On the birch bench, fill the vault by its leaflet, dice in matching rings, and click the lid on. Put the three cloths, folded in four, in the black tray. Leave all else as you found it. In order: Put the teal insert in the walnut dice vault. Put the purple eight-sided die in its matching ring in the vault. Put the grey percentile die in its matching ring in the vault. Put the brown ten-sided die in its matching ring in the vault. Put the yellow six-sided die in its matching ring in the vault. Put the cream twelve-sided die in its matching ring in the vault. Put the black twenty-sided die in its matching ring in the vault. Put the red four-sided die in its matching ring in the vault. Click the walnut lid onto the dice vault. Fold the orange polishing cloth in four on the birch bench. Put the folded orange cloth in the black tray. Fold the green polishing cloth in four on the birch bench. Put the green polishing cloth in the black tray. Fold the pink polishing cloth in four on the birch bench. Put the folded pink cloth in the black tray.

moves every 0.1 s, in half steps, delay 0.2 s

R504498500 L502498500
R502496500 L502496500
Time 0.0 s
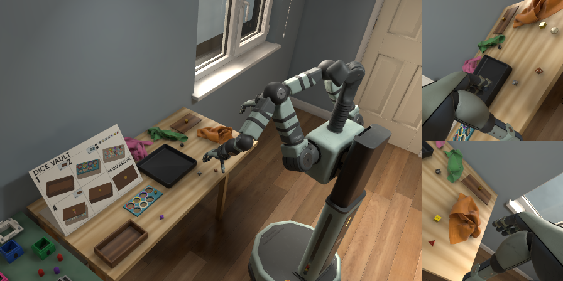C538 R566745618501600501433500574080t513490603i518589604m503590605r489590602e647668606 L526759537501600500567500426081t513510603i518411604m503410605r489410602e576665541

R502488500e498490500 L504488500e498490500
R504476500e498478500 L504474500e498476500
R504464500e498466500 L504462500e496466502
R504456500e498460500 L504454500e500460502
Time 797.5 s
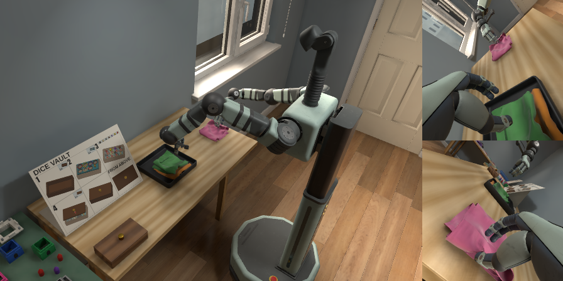C538 R535790658484596479443474422029t513519605i520560606m505560605r492534555e603735654 L482763565503600509474509404040t513487604i520434605m505434605r491467555e517673527

R506500501507500495500e498496501
R508500501507500495500e500494503
R510498503505500497500e501492504
R512498506505500497500e500490507
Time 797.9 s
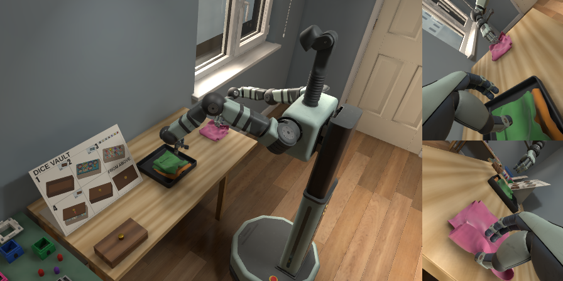C538 R535791659488598483442479421029t513519605i520560606m505560605r492534555e603735654 L482763565503600509474509404040t513487604i520434605m505434605r491467555e517673527

R515498511e502488510
R518498515503502498500e504486512
R518498515
R518498515502500499500
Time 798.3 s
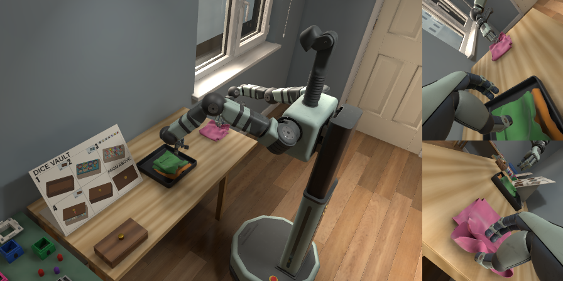C538 R537791661490599487442484420029t513519605i520560606m505560605r492534555e604734656 L482763565503600509474509404040t513487604i520434605m505434605r491467555e517673527

R518498515502500499500
R518498515503500498500e501480512
R518498515
R519496516502500499500
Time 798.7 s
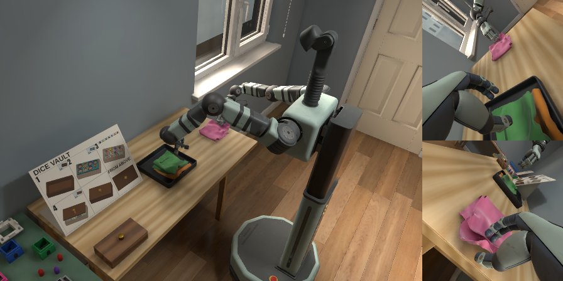C538 R540791665491599488441485420029t513519605i520560606m505560605r492534555e605732658 L482763565503600509474509404040t513487604i520434605m505434605r491467555e517673527

R519498513502500499500
R519498513503500498500
R516496513
R516494513
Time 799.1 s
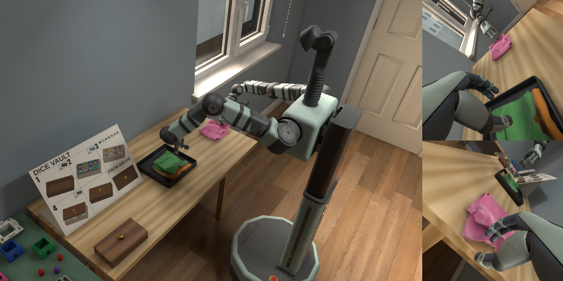C538 R543791669492599490441487420029t513519605i520560606m505560605r492534555e606729660 L482763565503600508474509404040t513487604i520434605m505434605r491467555e517673527

R515490511502502499500
R514486510
R513482508500504500500
R513480508
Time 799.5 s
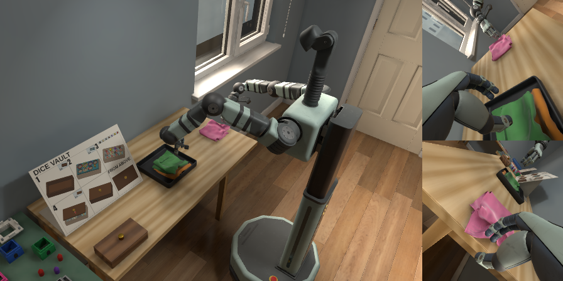C538 R545790673494599491441489420029t513519605i520560606m505560605r492534555e607727662 L482763565503600508474509404040t513487604i520434605m505434605r491467555e517673527

R512482506501504502500
R510484503
R507490500
hold
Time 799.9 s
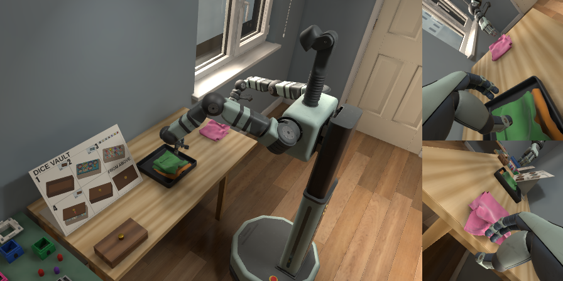C538 R547787675493599492439489422029t513519605i520560606m505560605r492534555e609727663 L482763565503600508474509404040t513487604i520434605m505434605r491467555e517673527

hold
hold
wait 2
Re495484503
Re489470505
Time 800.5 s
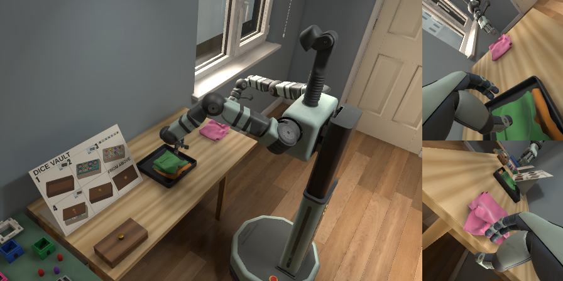C538 R548786676493599492438489422029t513519605i520560606m505560605r492534555e609727663 L482763565503600508474509404040t513487604i520434605m505434605r491467555e517673527

R504498495e485460506
Re482460503
Re483462500
Re486466500
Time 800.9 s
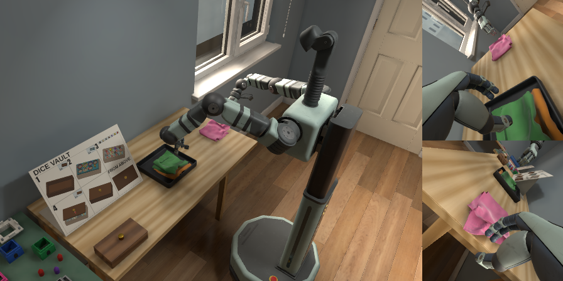C538 R548786675493599492439489422029t513519605i520560606m505560605r492534555e608723664 L482763565503600508474509404040t513487604i520434605m505434605r491467555e517673527

Re490470502
Re493474497
Re497478500
R503496493e498478504
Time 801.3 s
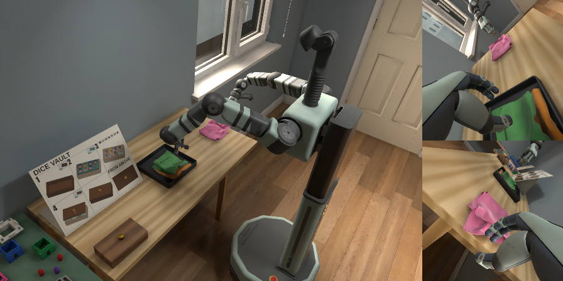C538 R548786676493599492439489422029t513519605i520560606m505560605r492534555e605715664 L482763565503600508474509404040t513487604i520434605m505434605r491467555e517673527

R503496493e500480503
R501498487e494484499
R499498484500502500500e490486497
R496498476498502501500e488484494
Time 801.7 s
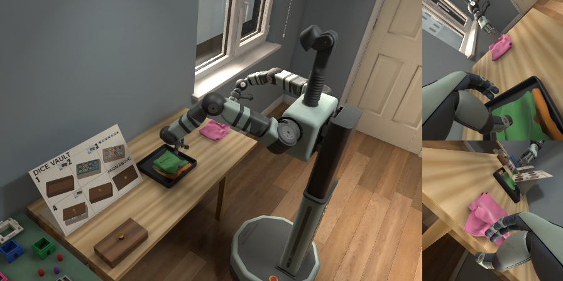C538 R548786675493599492438489422029t513519605i520560606m505560605r492534555e604709665 L482763565503600508474509404040t513487604i520434605m505434605r491467555e517673527

R495498472498502501500e487480495
R494498470498502501500
R494496470
R494498470500502500500
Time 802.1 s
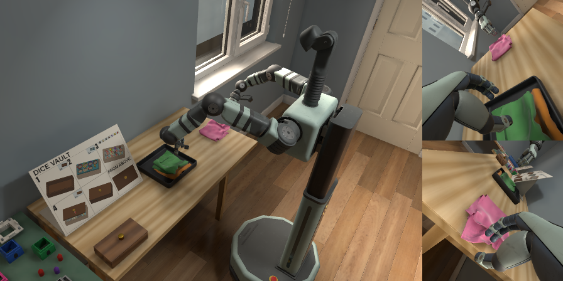C538 R547786672493599491437488423029t513519605i520560606m505560605r492534555e601704663 L482763565503600508474509404040t513487604i520434605m505434605r491467555e517673527

R492498471498504501500
R492498471
R493498473498502501500
R494500475500502500500
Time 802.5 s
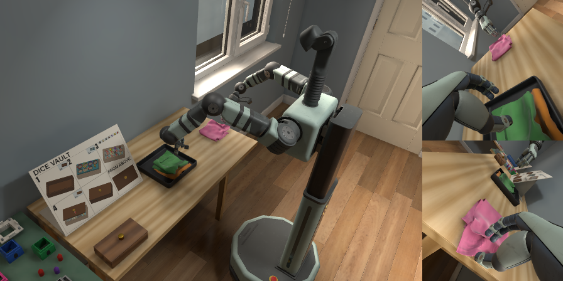C538 R544786666492599491436488424029t513519605i520560606m505560605r492534555e598699660 L482763565503600509474509404040t513487604i520434605m505434605r491467555e517673527

R496504476500504500500
R497510478
R497516482498500501500
R498522487
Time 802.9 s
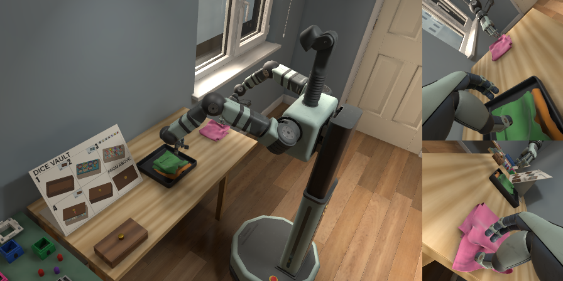C538 R543786661491599490434487426029t513519605i520560606m505560605r492534555e595696657 L482763565503600509474509404040t513487604i520434605m505434605r491467555e517673527

R499524491
R501518494
R503512498
R502506499
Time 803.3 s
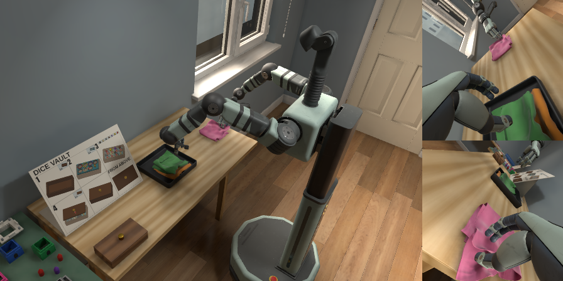C538 R542791658491599489435486426029t513519605i520560606m505560605r492534555e594700656 L482763565503600509474509404040t513487604i520434605m505434605r491467555e517673527

hold
hold
hold
hold
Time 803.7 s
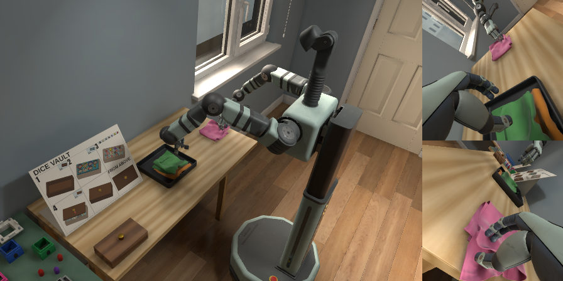C538 R541793658491599489435486426029t513519605i520560606m505560605r492534555e594702657 L482763565503600509474509404040t513487604i520434605m505434605r491467555e517673527

hold
R503500500
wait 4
Rt500504500i500495500m500497500
Rt500506500i500494500m500495500
Ri500494500
